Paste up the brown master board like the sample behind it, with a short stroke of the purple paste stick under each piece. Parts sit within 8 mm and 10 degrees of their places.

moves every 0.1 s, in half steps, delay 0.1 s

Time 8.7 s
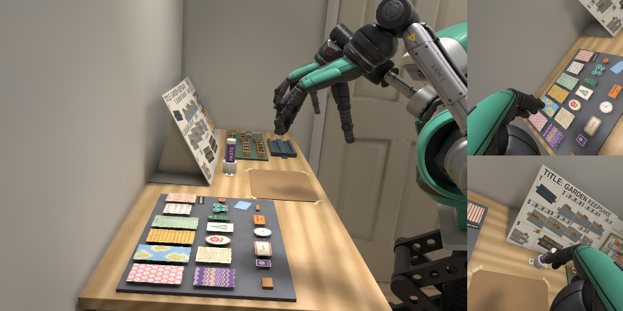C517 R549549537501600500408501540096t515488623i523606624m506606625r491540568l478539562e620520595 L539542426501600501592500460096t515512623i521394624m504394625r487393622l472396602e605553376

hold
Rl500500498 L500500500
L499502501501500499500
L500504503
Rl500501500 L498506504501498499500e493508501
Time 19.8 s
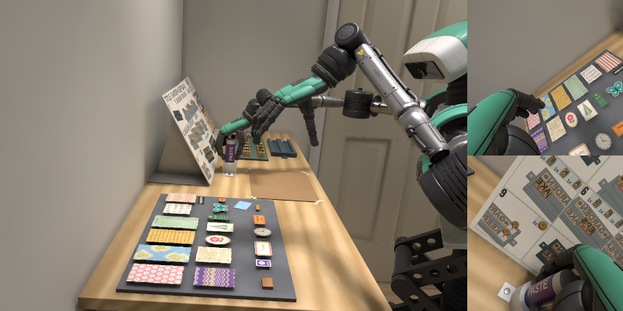C517 R504600575500600500400500501025t515526624i524566625m506565625r490540565l479539558e611552596 L530552451500600500600500499096t515512623i521394624m504394625r487393622l472396602e585548384

Rt502521494i499488497m500491497r500500497
Rr500500497l501500498
Rl501500498
Rt501519494i498490497m499493497r500500497l500500498
Rt501517495i498491497r500501497l500500498
Rt501516496m499494498l500500498
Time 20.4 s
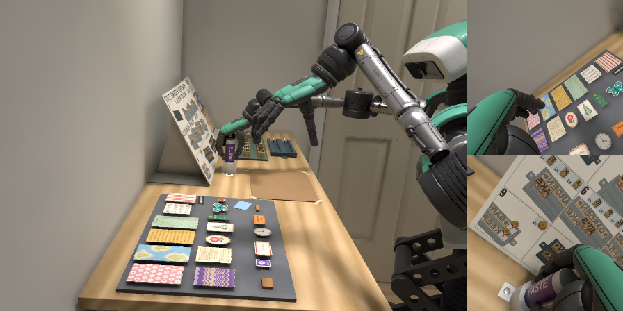C517 R504600575500600500400500501023t515526624i524565625m506564625r490540561l479540555e611552596 L530552451500600500600500499096t515512623i521394624m504394625r487393622l472396602e585548384

Rr500501497l500501498 Lt500503499i500496498m500498499
Lt500511495i500486493m500492496r500495498l500498499
Rr500501498l500501498 Lt500518489i500481488m500485491r500489494l499493495
Lt504521485i500480486m500484489r500480487l498485488
Lt500514488i500486488m500485488r500485488l498484485
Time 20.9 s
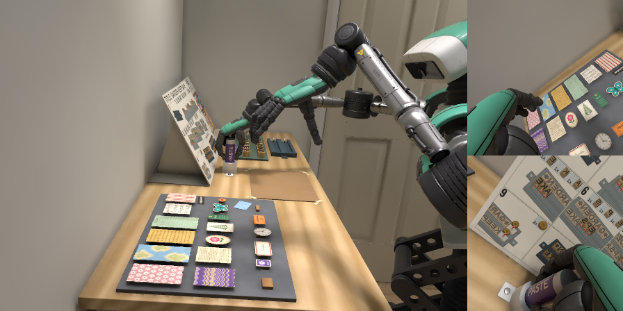C517 R504600575500600500400500501024t515526624i524565625m506564625r490541557l478541552e611552596 L530552451500600500600500499096t515526616i521380617m504383619r487386618l471392600e585548384

Rr500501499l500501500 Lt500507493i500493492m500489491r500492493
Lt497502497i500497496r500494494
Lt499501499r500495496
R500498500 Lt499498502i500503503m500504503r500503503l501504504
R501492501 L494502500t500492507i500509508m500510508r500511509l501509508
